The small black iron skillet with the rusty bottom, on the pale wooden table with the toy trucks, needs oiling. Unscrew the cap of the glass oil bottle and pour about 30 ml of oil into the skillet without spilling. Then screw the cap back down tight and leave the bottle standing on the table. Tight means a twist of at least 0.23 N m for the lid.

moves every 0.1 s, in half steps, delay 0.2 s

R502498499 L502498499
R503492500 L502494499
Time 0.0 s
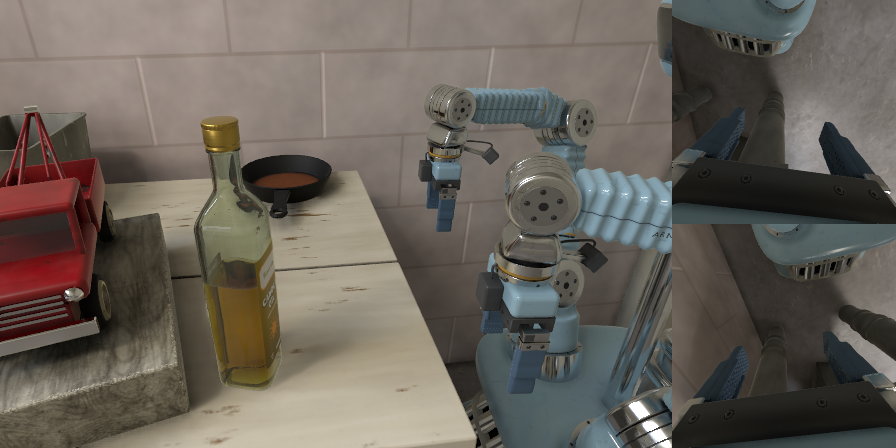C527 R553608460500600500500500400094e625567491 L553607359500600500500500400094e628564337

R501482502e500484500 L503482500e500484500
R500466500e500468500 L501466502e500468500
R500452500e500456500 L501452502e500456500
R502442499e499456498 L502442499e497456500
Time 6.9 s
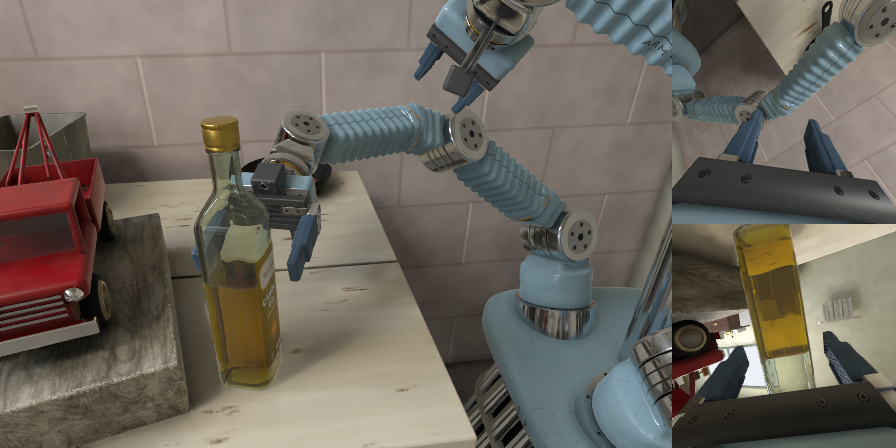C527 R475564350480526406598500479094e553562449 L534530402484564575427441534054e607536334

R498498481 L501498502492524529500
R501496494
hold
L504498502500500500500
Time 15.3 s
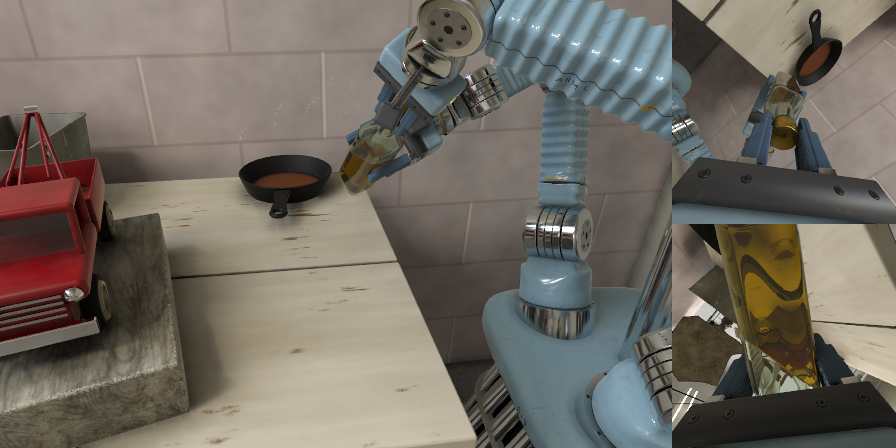C527 R509565432412542480546572448066e622539496 L520541409484565574425443533032e596537336

L502496499520426416500
L502496499520424416500
L502494499520424416500
L502494499520424416500
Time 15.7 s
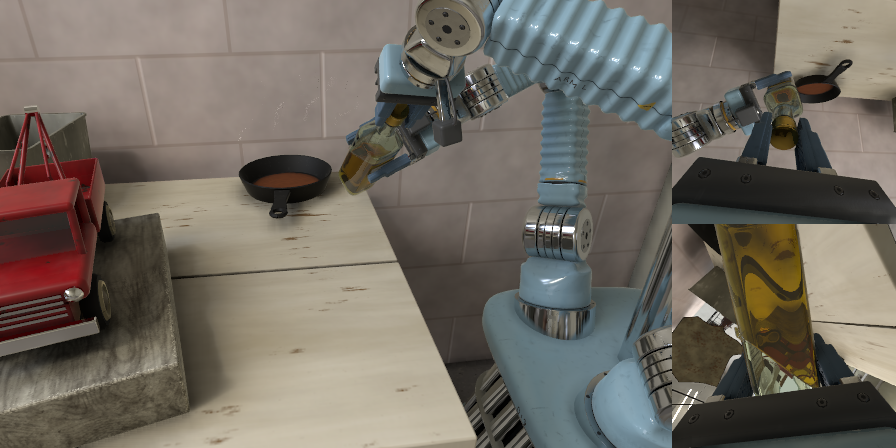C527 R509565432412542480546572448066e622539496 L520541409484565574401489489032e596537337

L502494499519424414500
L502494499519424417500
L499494498519424417500
L500494497520424416500
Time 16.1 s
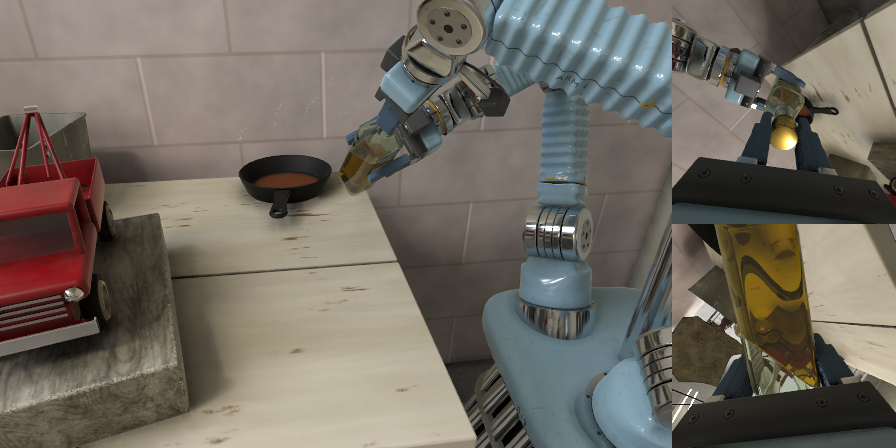C527 R509565432412542480546571448066e622539496 L520541409485565574439553441032e597537338

L500496497520424416500
L500496497519424417500
L500494497518424415500
L500494497518426415500
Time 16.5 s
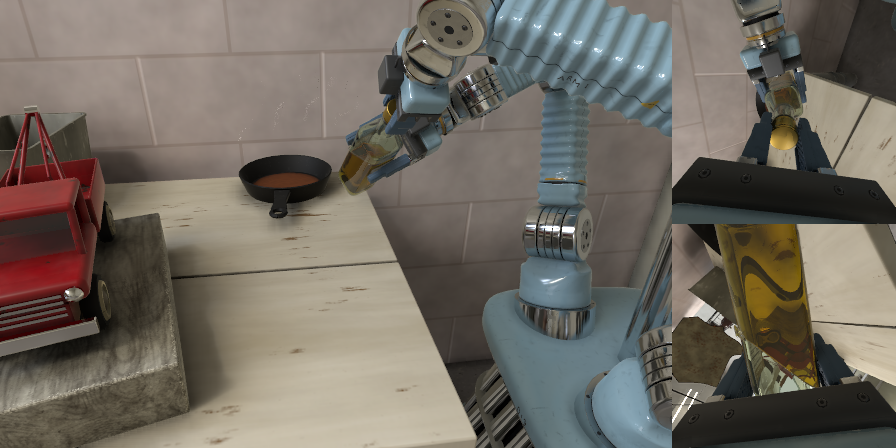C527 R509565432412543480546572448066e622539496 L520541409484565575514576437032e597536338

L500496497519424414500
L500496497519424414500
L502496496518426415500
L502496499518426415500
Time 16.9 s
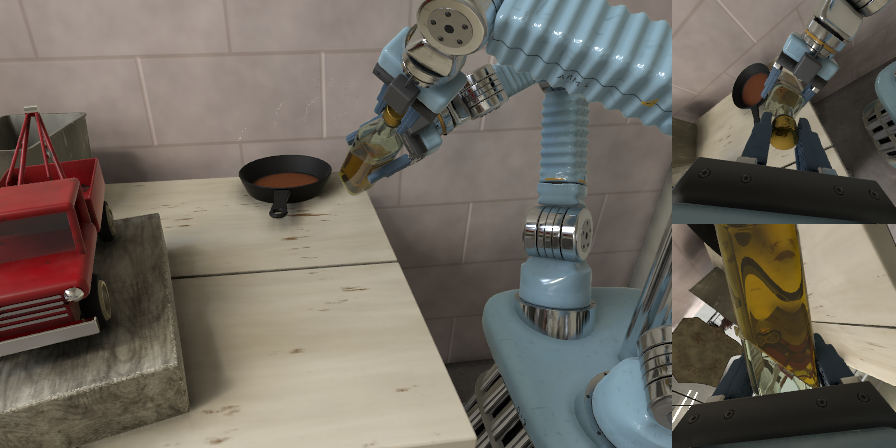C527 R509565432412543480546572448066e622539496 L520541409484565575580552472032e597536339

R503494500 L502496499518426415500
L502496499519428417500
L502496499516440432500
L503496498512456450500
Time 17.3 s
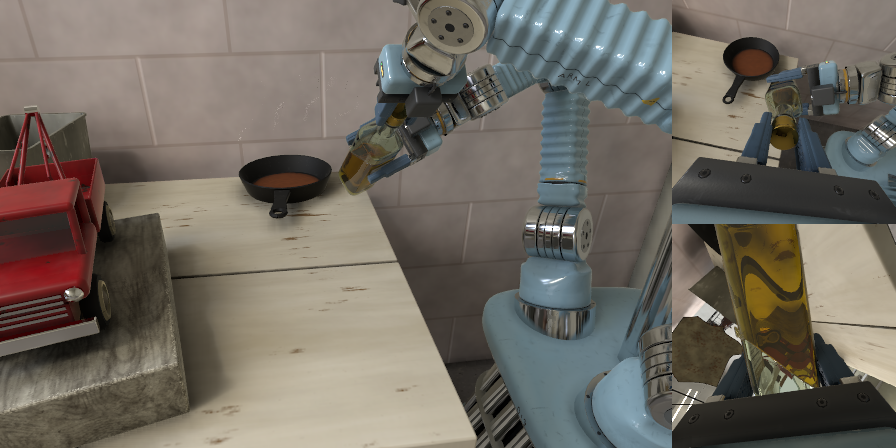C527 R509565432412542480546572448066e622539496 L520541409484565574597497523032e598536339

L504492495506474472500
L504488489
L506484485
L506484482
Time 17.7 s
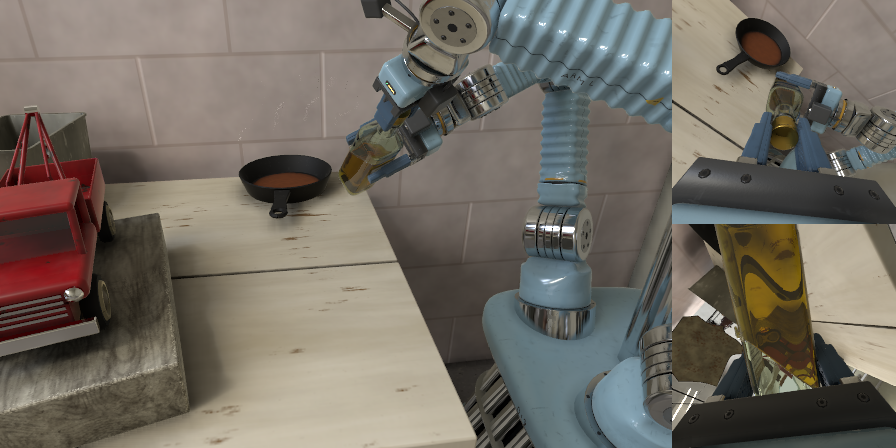C527 R509565432412542480546572448066e622539496 L520540408484564575582467546032e598536339

L505484484
L505486486
hold
hold
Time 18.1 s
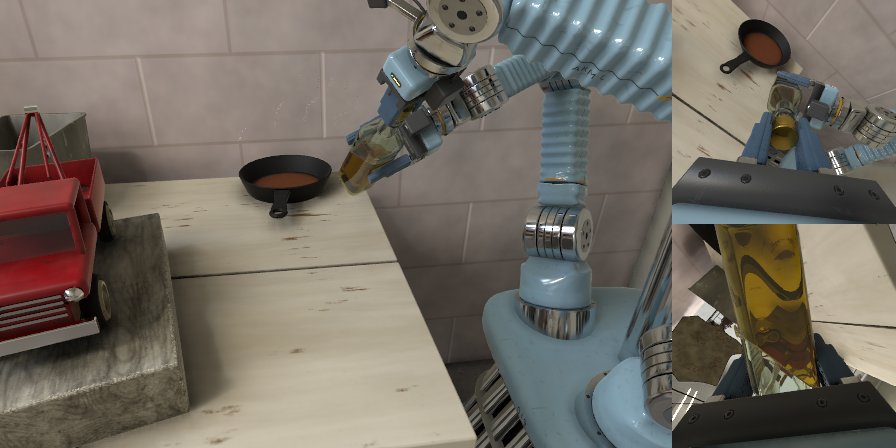C527 R509565432412542480546572448066e622539496 L521538405483564575582467547032e599536339

hold
R501492502496502498500
R498490504488504494500
R495486506481506492500
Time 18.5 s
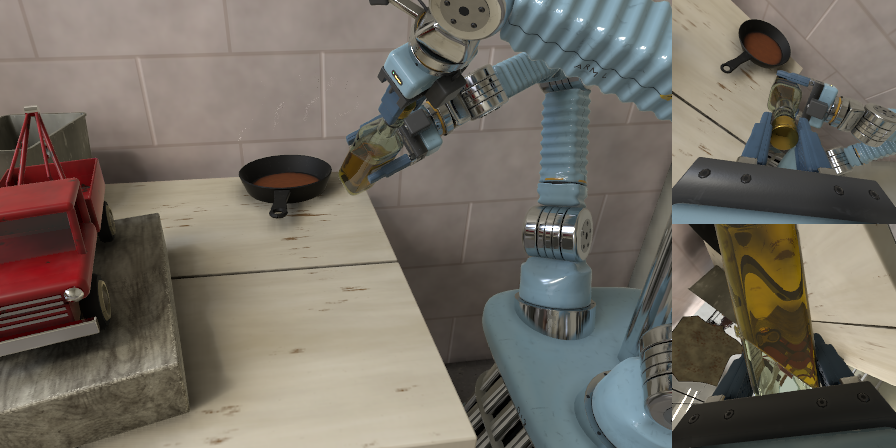C527 R509565432412542480546572448066e622539496 L521537404483564575582467547032e599536339

R492484506477508490500
R491482507475510487500
R491482507471510485500
R492482509468510485500
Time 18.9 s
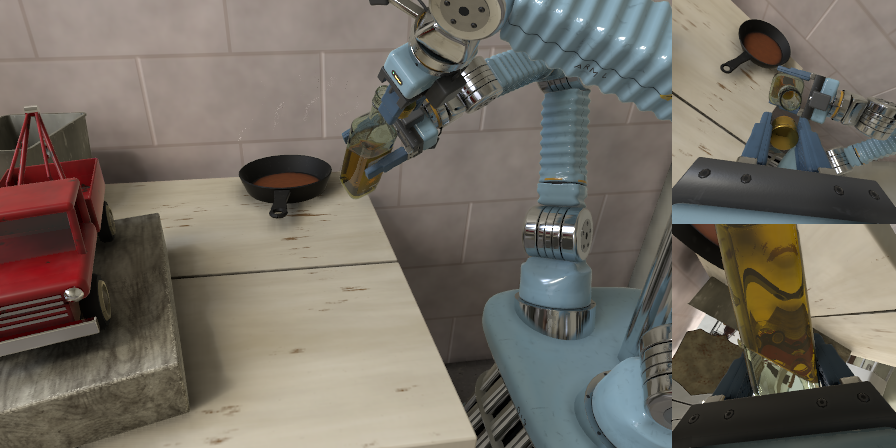C527 R508563433414545477548560436066e622539496 L521537404483564575582467547032e599536339

R490482510468512485500
R489482509468512485500
R489484509468510485500
R490484510468510485500
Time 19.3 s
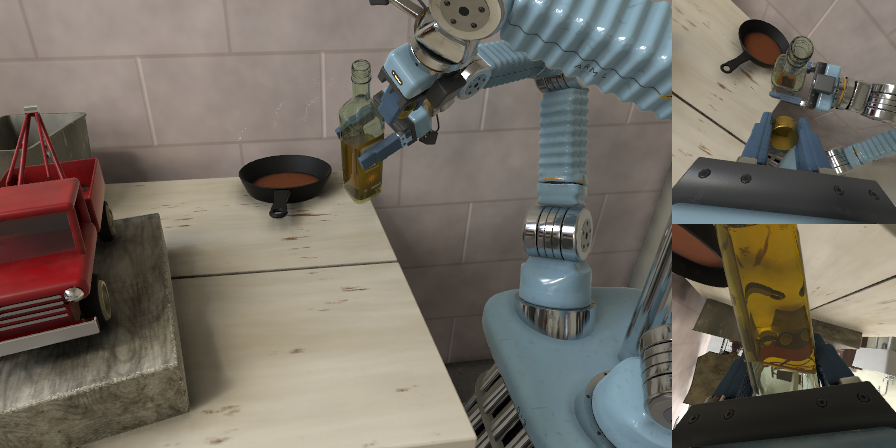C527 R506561435417549473549540422066e620538495 L521537404483564575582467547032e599536339

R490486510468510485500
R491488507468512485500
R491490507468512485500
R491490507469510483500
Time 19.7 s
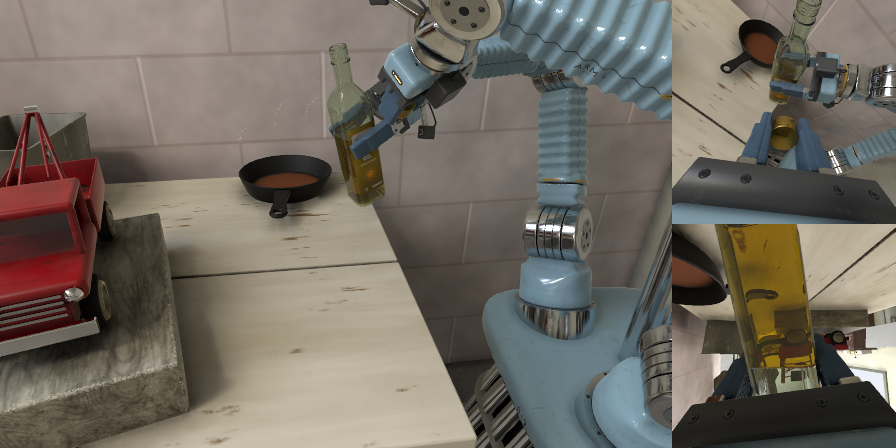C527 R503559437421552467545511411066e619538495 L521537404483564575582467547032e599536339

R490492510469510483500
R490494510468512485500
R490496510468512485500
R489498509466510483500
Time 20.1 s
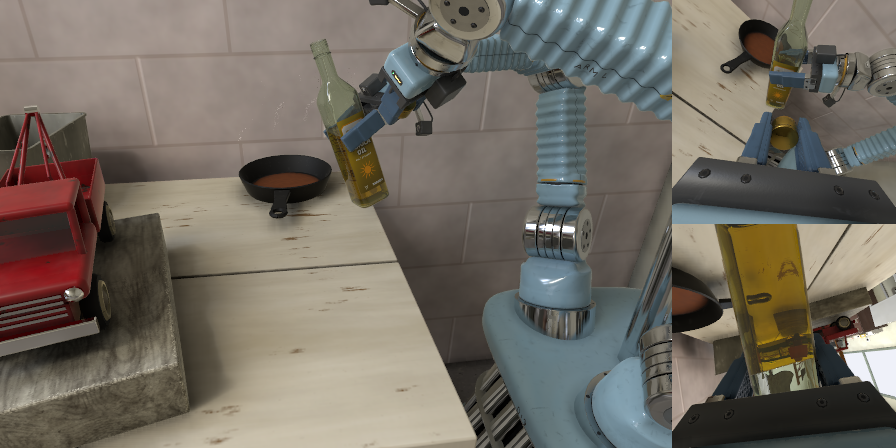C527 R500558438425553461538485409066e617538494 L521537404483564575582467547032e599536339

R491500507466510483500
R491502507468510485500
R492502509468512485500
R491504507468510482500
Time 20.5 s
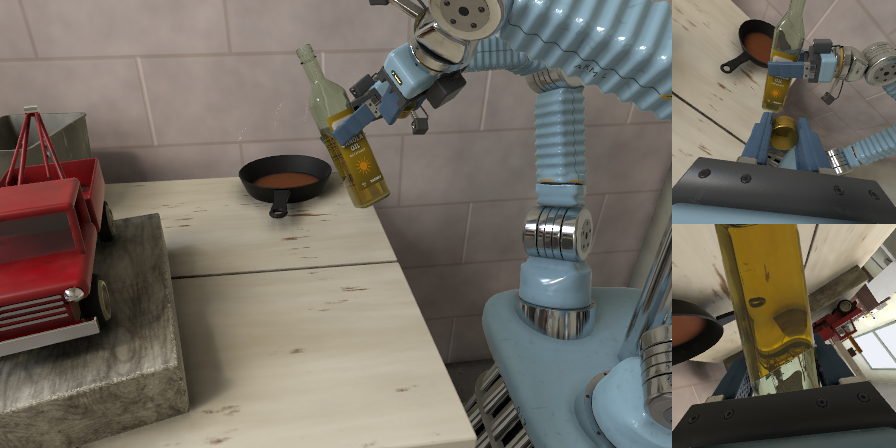C527 R497559440427551454527460413066e616538493 L521537404483564575582467547032e599536339

R491506507468510482500
R489508509466510483500
R492510509466510483500
R492512509466510483500
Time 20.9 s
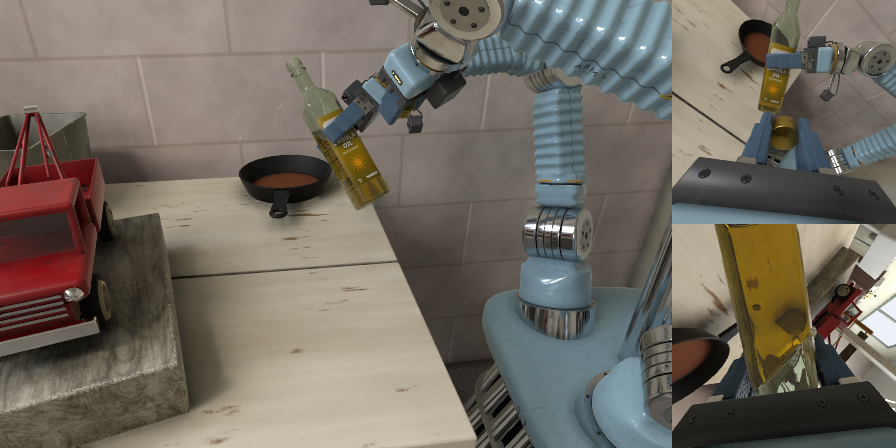C527 R495561442430548448515438423066e614537492 L521537404483564575582467547032e599536339

R493514508467510480500
R492516506467508480500
R494516505467508480500
R494518505467508480500
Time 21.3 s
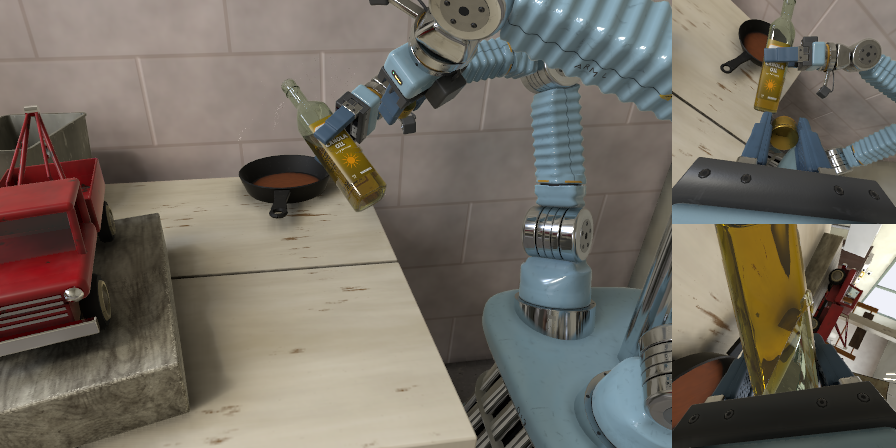C527 R493565443432544442501421439066e612537491 L521537404483564575582467547032e599536339

R498520504467506480500
R498520501470502481500
R501518502472500481500
R503512498479500486500
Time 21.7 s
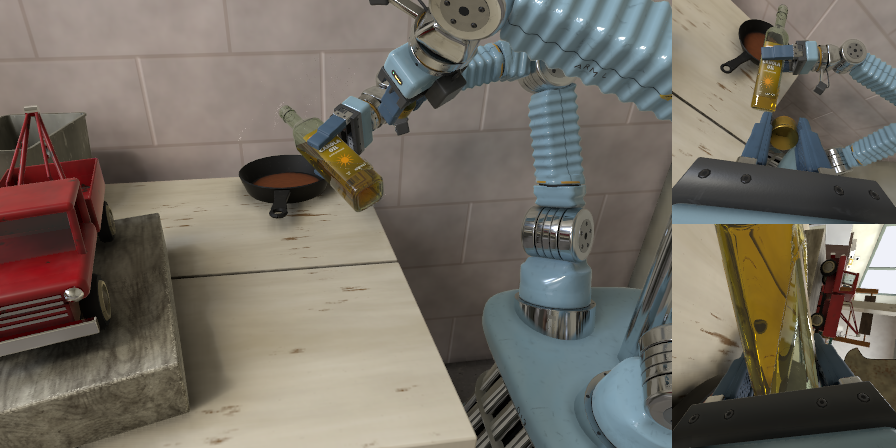C527 R491570444435539435487410459066e609537490 L521537404483564575582467547032e599536339

R503506500484502489500
R504500499
R503496500496500498500
hold
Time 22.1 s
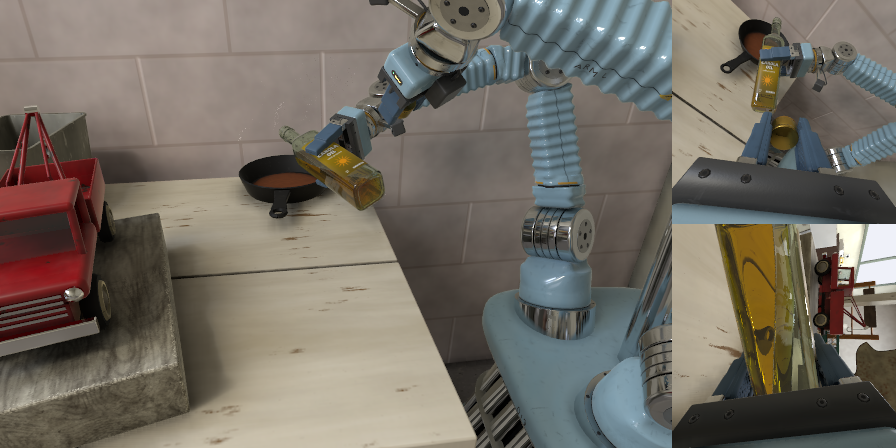C527 R491573444438536430478407471066e606536488 L521537404483564575582467547032e599536339

hold
hold
hold
hold
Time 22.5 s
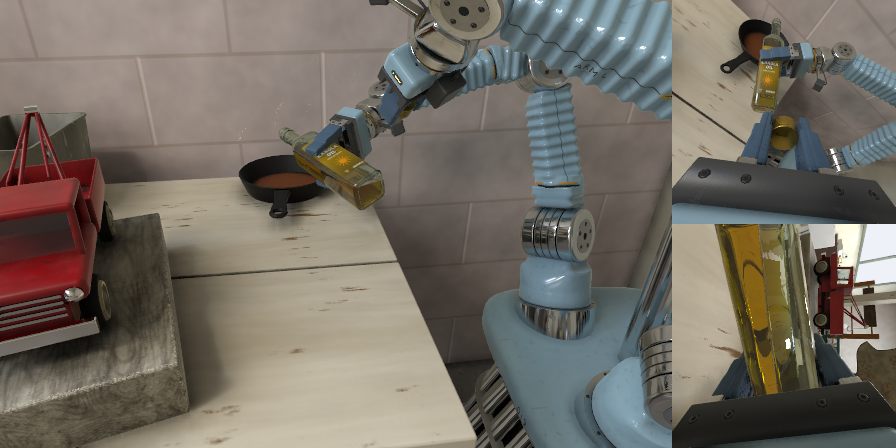C527 R491573444438536430478407472066e606536488 L521537404483564575582467547032e599536339

hold
hold
hold
hold
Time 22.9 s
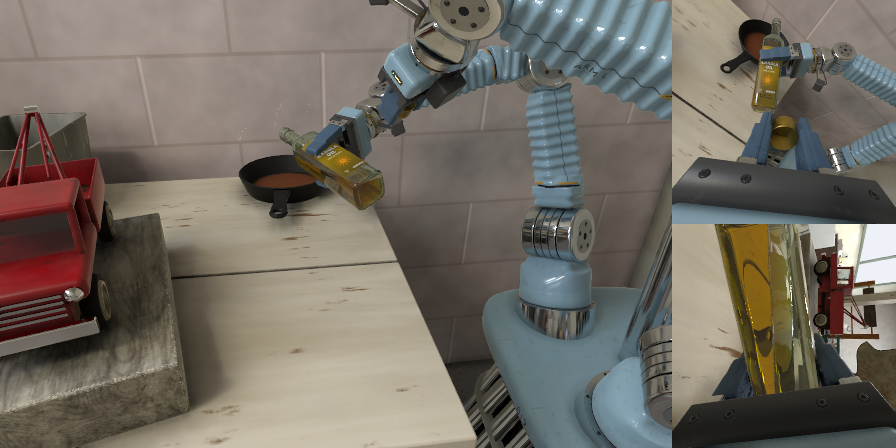C527 R491573444438536430478407472066e606536488 L521537404483564575582467547032e599536339

hold
hold
hold
hold
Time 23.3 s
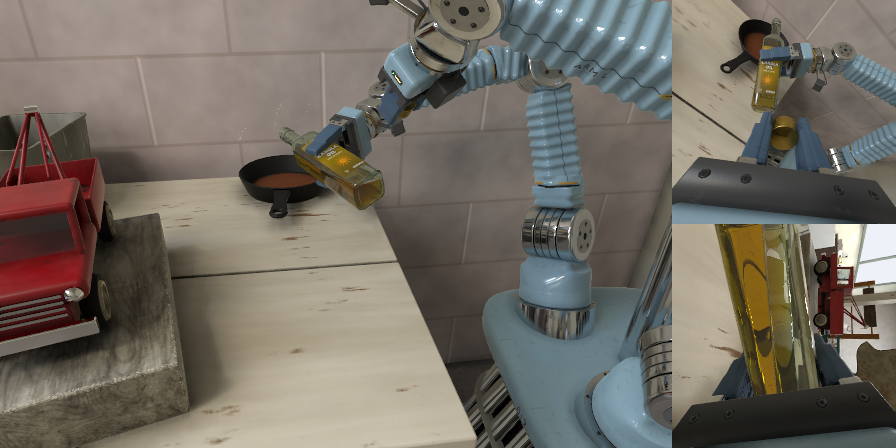C527 R491573444438536430478407472066e606536488 L521537404483564575582467547032e599536339

hold
hold
hold
hold
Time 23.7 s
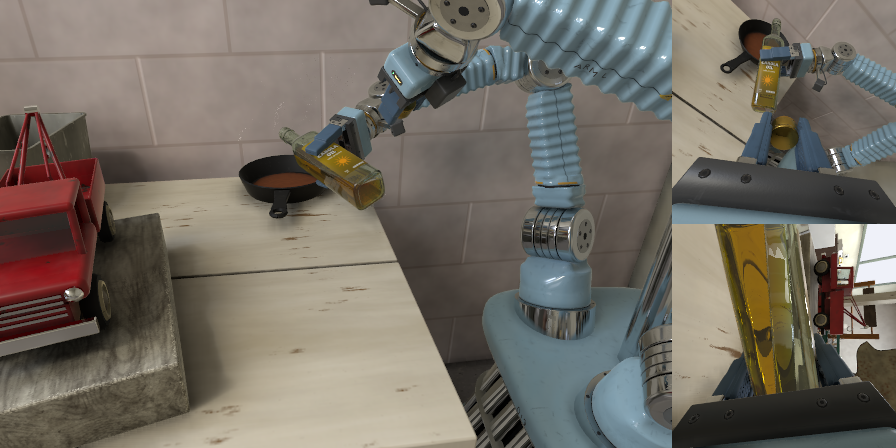C527 R491573444438536430478407472066e606536488 L521537404483564575582467547032e599536339

hold
hold
hold
hold
